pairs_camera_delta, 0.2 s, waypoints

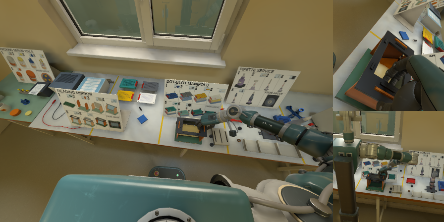R 233 106 705, -1 51 86, -99 -14 8, 35, tips 15 20 124, 24 69 125, 6 69 125, -10 43 56, -22 42 51. Base. Head 4 60. Camera 805, 0 -50 -87

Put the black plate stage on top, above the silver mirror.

position x=+0 y=-1 z=-1 rotation rx=+0.0 ry=+1.9 rz=-0.6 grip=-15 thumb thumb_x=+2 thumb_y=+21 thumb_z=-5 index index_x=-1 index_y=-10 index_z=-2 middle middle_x=+0 middle_y=-9 middle_z=-3 ring ring_x=+0 ring_y=+0 ring_z=+0 little little_x=+0 little_y=+0 little_z=+0
